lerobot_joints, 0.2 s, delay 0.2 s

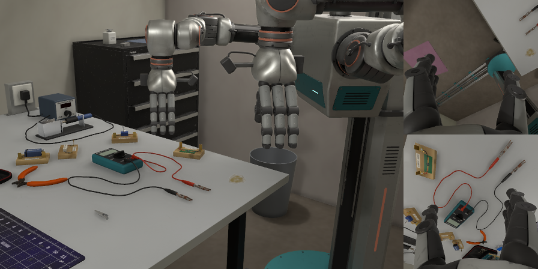R joints 94 -4 -89 78 94 -92 -8, 578 114 919, 0 0 -100, 0 100 0, 126, tips 0 -75 145, 23 74 147, 0 74 147, -23 74 147. L joints 14 111 -9 107 -68 89 -77, 384 503 1021, 0 0 -100, 0 -100 0, 126, tips 0 76 145, 23 -74 147, 0 -74 147, -23 -74 147. Torso joints 596. Base. Camera 591 1229 1249, -11 -94 -31, -99 10 2
{"right_j1.pos": 94.3, "right_j2.pos": -4.5, "right_j3.pos": -89.1, "right_j4.pos": 77.7, "right_j5.pos": 94.1, "right_j6.pos": -91.6, "right_j7.pos": -7.8, "right_grip.pos": 100, "right_thumb_x.pos": 0.0, "right_thumb_y.pos": -75.3, "right_thumb_z.pos": 145.1, "right_index_x.pos": 23.0, "right_index_y.pos": 73.6, "right_index_z.pos": 146.7, "right_middle_x.pos": 0.0, "right_middle_y.pos": 73.6, "right_middle_z.pos": 146.7, "right_ring_x.pos": -23.0, "right_ring_y.pos": 73.6, "right_ring_z.pos": 146.7, "left_j1.pos": 13.8, "left_j2.pos": 111.4, "left_j3.pos": -9.2, "left_j4.pos": 107.2, "left_j5.pos": -68.5, "left_j6.pos": 88.9, "left_j7.pos": -77.3, "left_grip.pos": 100, "left_thumb_x.pos": 0.0, "left_thumb_y.pos": 75.7, "left_thumb_z.pos": 144.9, "left_index_x.pos": 23.0, "left_index_y.pos": -74.1, "left_index_z.pos": 146.5, "left_middle_x.pos": 0.0, "left_middle_y.pos": -74.1, "left_middle_z.pos": 146.5, "left_ring_x.pos": -23.0, "left_ring_y.pos": -74.1, "left_ring_z.pos": 146.5, "t1.pos": 595.5, "forward.pos": 0.0, "left.pos": 0.0, "turn_left.pos": 0.0}

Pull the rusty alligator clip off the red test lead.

{"right_j1.pos": 94.3, "right_j2.pos": -4.4, "right_j3.pos": -89.1, "right_j4.pos": 77.8, "right_j5.pos": 94.1, "right_j6.pos": -91.5, "right_j7.pos": -7.8, "right_grip.pos": 100, "right_thumb_x.pos": 0.0, "right_thumb_y.pos": -75.3, "right_thumb_z.pos": 145.1, "right_index_x.pos": 23.0, "right_index_y.pos": 73.6, "right_index_z.pos": 146.8, "right_middle_x.pos": 0.0, "right_middle_y.pos": 73.6, "right_middle_z.pos": 146.8, "right_ring_x.pos": -23.0, "right_ring_y.pos": 73.6, "right_ring_z.pos": 146.8, "left_j1.pos": 13.3, "left_j2.pos": 111.5, "left_j3.pos": -8.8, "left_j4.pos": 107.1, "left_j5.pos": -68.4, "left_j6.pos": 88.9, "left_j7.pos": -77.3, "left_grip.pos": 100, "left_thumb_x.pos": 0.0, "left_thumb_y.pos": 75.8, "left_thumb_z.pos": 144.9, "left_index_x.pos": 23.0, "left_index_y.pos": -74.1, "left_index_z.pos": 146.5, "left_middle_x.pos": 0.0, "left_middle_y.pos": -74.1, "left_middle_z.pos": 146.5, "left_ring_x.pos": -23.0, "left_ring_y.pos": -74.1, "left_ring_z.pos": 146.5, "t1.pos": 595.5, "forward.pos": 7.0, "left.pos": -5.6, "turn_left.pos": 3.8}
